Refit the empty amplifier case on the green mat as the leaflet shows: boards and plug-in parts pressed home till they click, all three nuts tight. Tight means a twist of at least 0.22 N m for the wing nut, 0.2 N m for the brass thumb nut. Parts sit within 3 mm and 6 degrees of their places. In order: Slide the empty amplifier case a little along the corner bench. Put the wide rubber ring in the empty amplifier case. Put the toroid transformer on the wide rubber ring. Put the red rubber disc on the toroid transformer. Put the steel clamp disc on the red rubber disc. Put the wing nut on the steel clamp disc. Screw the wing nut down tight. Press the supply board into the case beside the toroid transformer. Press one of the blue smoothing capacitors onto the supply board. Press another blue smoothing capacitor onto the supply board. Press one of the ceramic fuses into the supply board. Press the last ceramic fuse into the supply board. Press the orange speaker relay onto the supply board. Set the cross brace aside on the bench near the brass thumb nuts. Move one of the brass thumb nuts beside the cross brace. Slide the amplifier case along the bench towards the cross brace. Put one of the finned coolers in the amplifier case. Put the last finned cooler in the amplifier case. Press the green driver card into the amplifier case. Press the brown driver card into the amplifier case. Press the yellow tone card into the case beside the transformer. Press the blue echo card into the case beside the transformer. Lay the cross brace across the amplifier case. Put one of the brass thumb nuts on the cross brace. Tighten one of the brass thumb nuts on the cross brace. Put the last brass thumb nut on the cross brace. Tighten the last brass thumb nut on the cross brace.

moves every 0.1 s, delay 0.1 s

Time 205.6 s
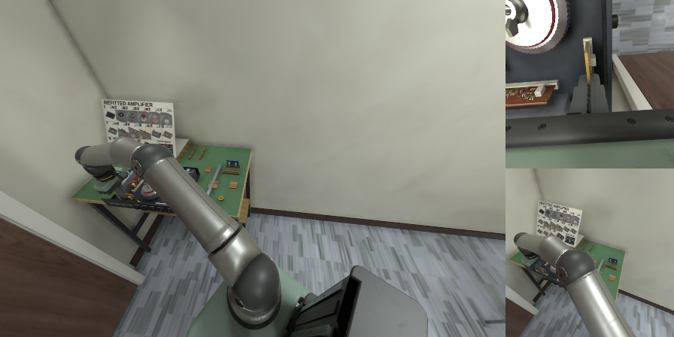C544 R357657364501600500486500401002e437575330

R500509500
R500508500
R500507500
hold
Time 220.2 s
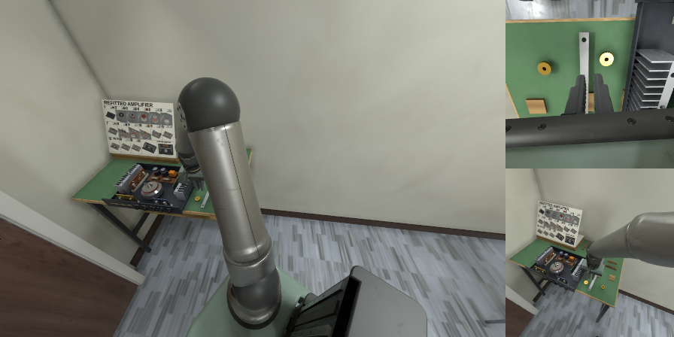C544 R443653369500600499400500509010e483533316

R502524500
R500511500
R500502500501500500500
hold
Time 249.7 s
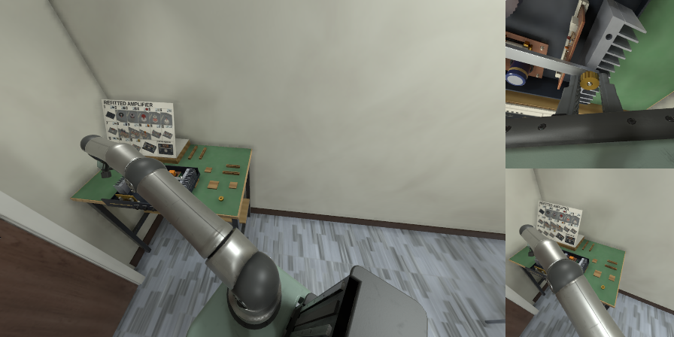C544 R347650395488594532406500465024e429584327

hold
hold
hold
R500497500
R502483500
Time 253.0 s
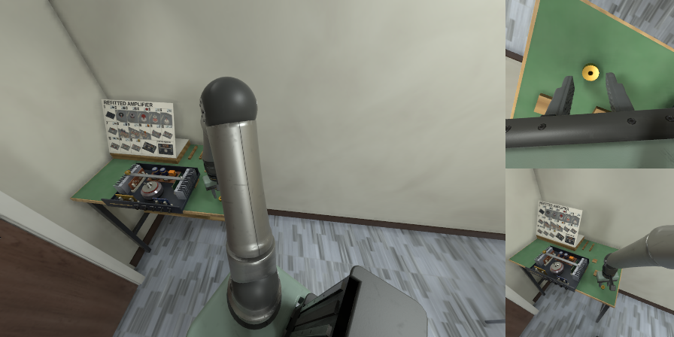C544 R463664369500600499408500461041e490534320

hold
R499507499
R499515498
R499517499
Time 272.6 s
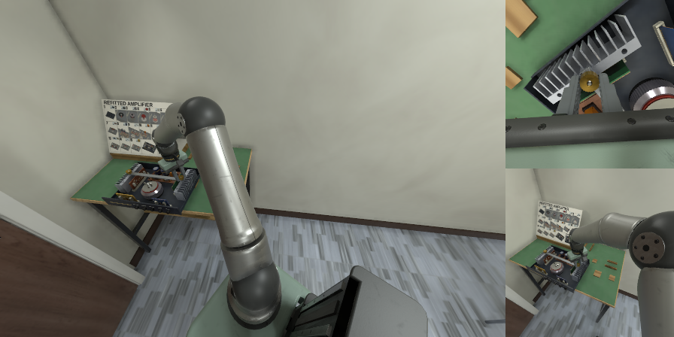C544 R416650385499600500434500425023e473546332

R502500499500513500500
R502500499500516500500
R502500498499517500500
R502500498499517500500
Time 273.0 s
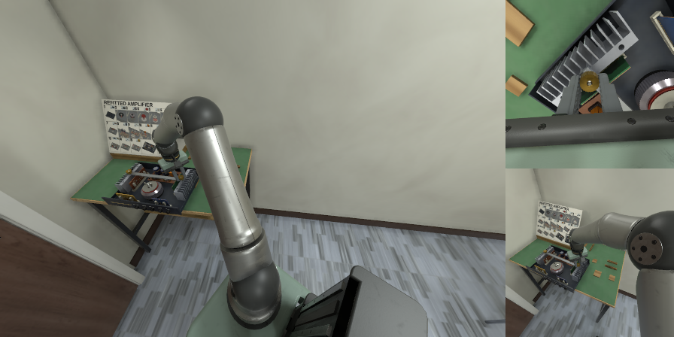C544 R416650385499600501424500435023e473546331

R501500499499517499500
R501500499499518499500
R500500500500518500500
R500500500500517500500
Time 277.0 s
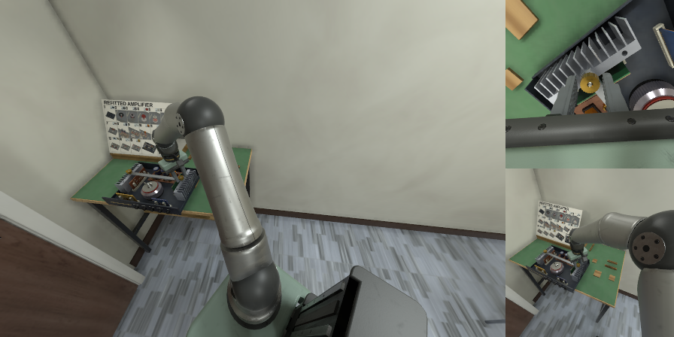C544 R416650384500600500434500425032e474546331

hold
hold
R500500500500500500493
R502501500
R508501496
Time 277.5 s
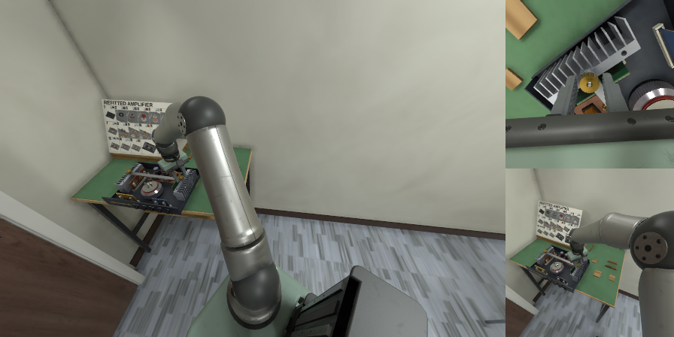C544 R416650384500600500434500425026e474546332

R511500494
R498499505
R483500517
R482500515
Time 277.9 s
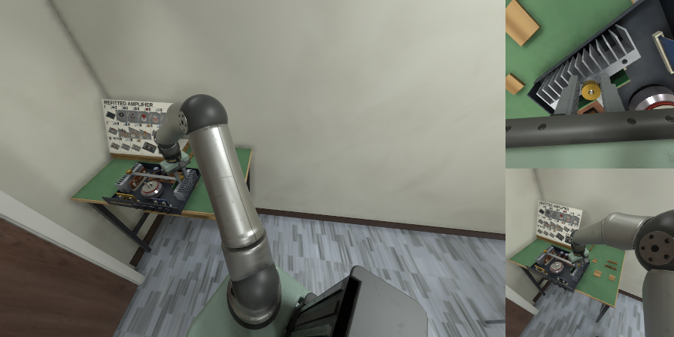C544 R417650384500600499434499425026e474545332

R492500502
R509499486
R520500480
R519500486
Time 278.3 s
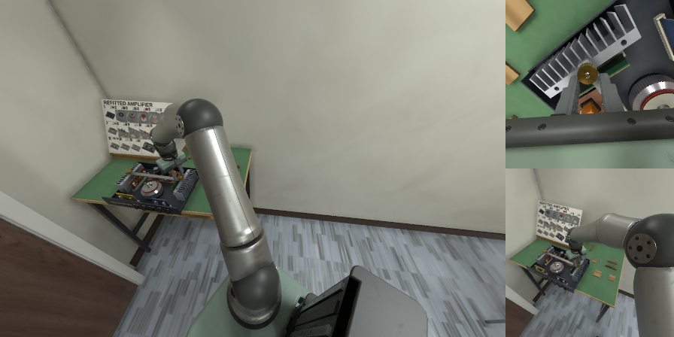C544 R415650385500600500434500425025e473547332

R507500500
R491501514
R479500521
R480500517
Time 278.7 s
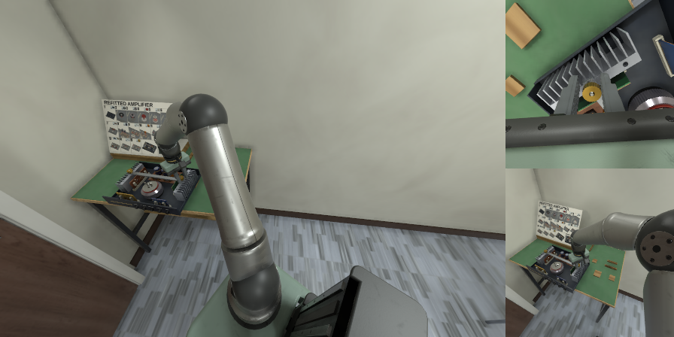C544 R418650383500600499435499424026e474545331

R492500502
R509500486
R519500481
R512500491
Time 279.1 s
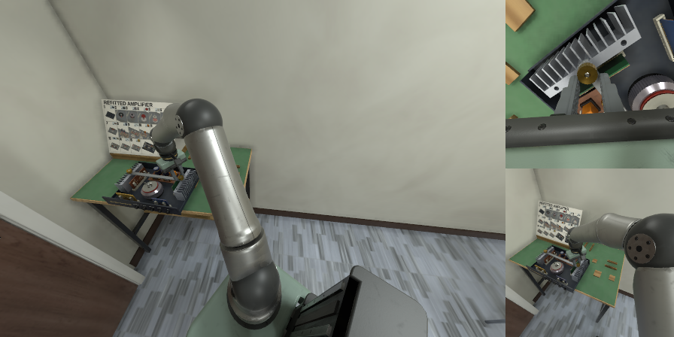C544 R416651383500600500434500425025e474544330

R496500506
R493501508
R498499504
hold
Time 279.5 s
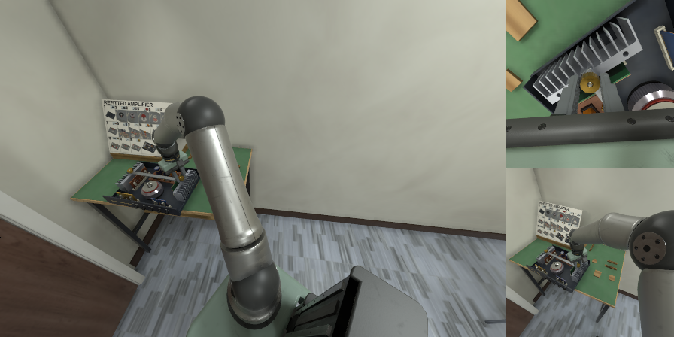C544 R416650384500600500434500425026e473546331

hold
R501500500500500500474
R502500498
hold
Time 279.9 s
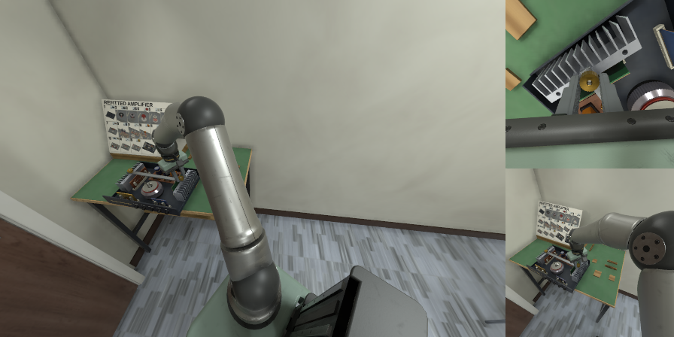C544 R416650384499600500434499425023e474545331

R502500499500502499500
R502500499500507499500
R502500499500513500500
R502500499500516500500
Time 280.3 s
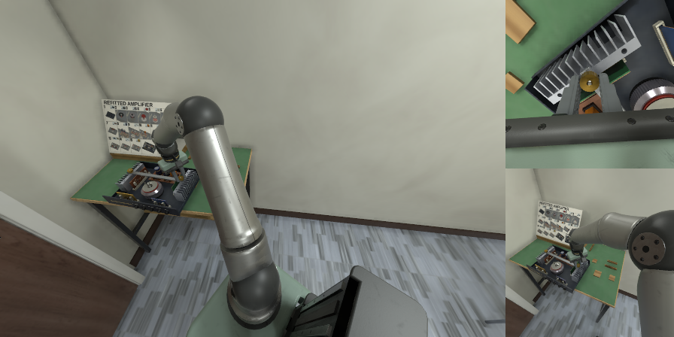C544 R416650384499600500427500432023e473545330

R501500499500516499500e499500499
R501500500500515500500
R500500500499516500500
R500500500500518500500
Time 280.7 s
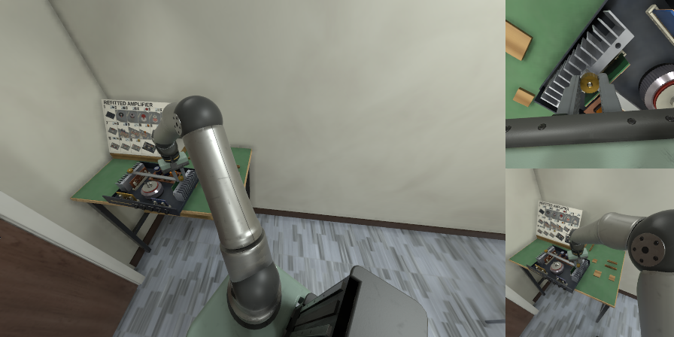C544 R416650384500600500413500450022e472545330

R500500500500518500500
R500500500500518500500
R500500500500516500500
R500500500500510500500
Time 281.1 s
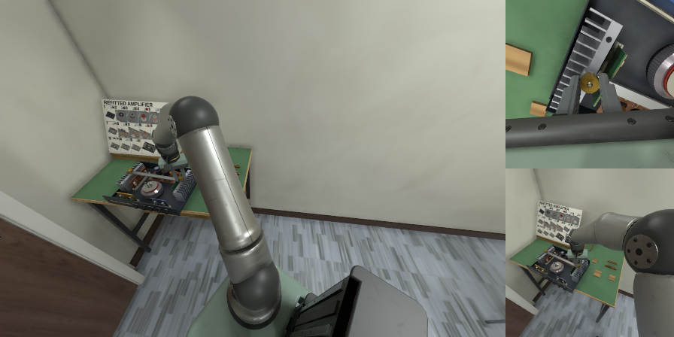C544 R416650384500600500405500470023e471545328

hold
hold
R500500500500508500500
R500500500500516500500
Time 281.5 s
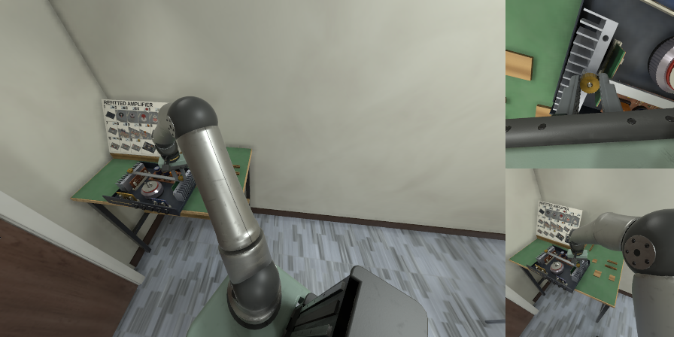C544 R416650383500600500402500480024e470544328

R500500500500518500500
R500500500500518500500
R500500501500518500500
R500500500500516500500
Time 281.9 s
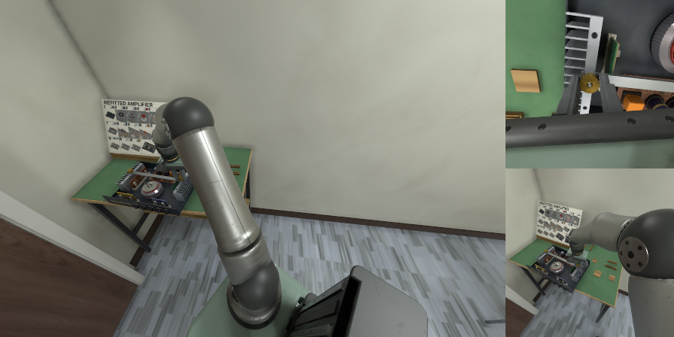C544 R416650384500600500400500503024e468544326

R500500500500510500500
hold
hold
R500500500500500501517
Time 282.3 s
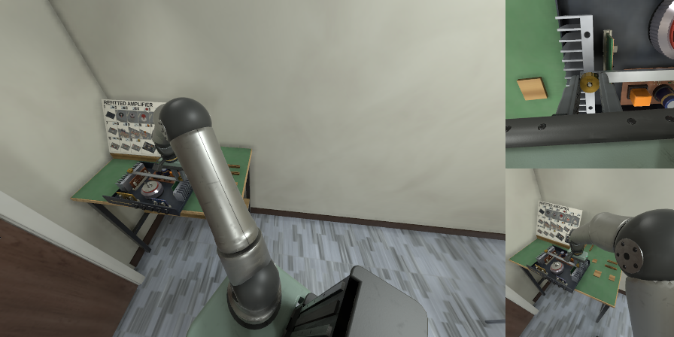C544 R416650384500600500401500516023e467544326

hold
hold
hold
R500498500
R500485500
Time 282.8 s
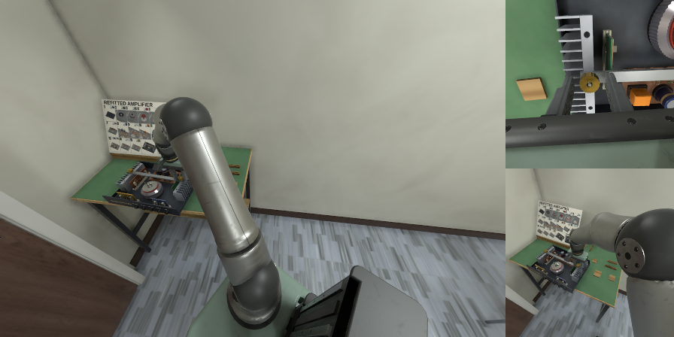C544 R416650384499600500401499516040e468544326

R500471500
R500463500
R500461500
R500460499
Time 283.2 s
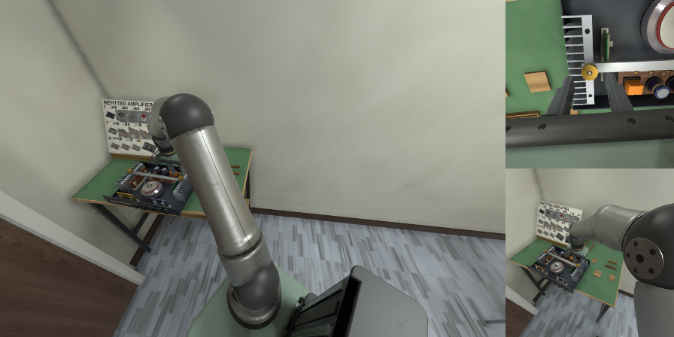C544 R416639384499600500401499516040e470541322

R502462497
R510469488
R518477478
R521488474
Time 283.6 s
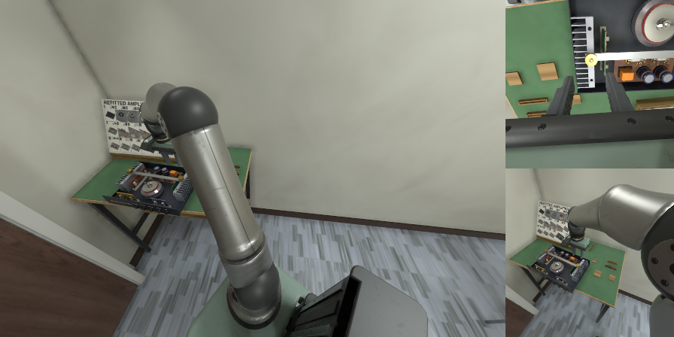C544 R418623381499600500401499516040e474535315

R519497477
R512500487
R504500496
hold
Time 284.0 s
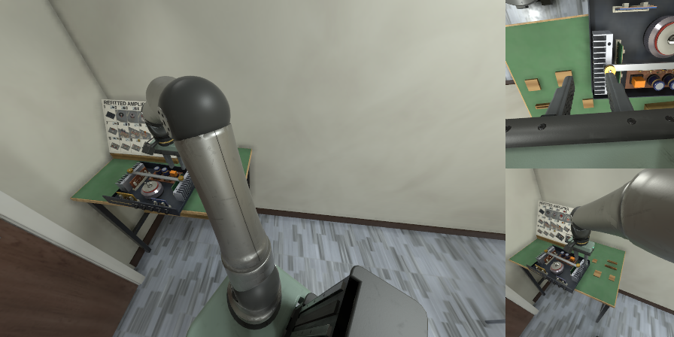C544 R426620372499600500401499516040e480529307

hold
hold
hold
hold
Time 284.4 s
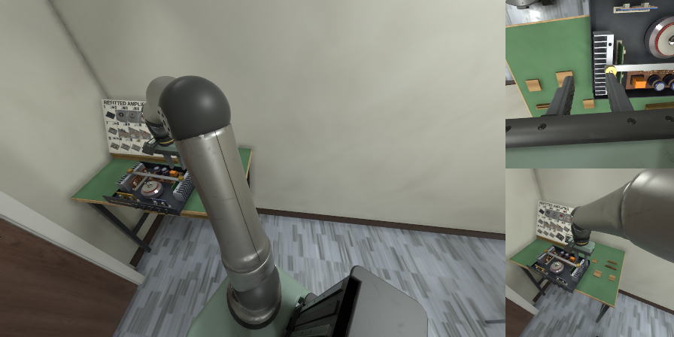C544 R426620372499600500401499516040e480529307

hold
hold
hold
hold
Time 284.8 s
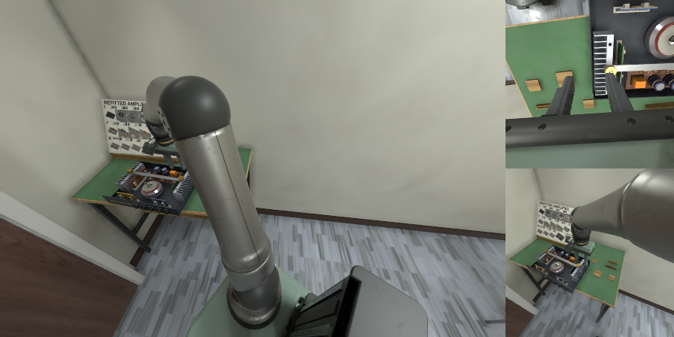C544 R426620372499600500401499516040e480529307

done
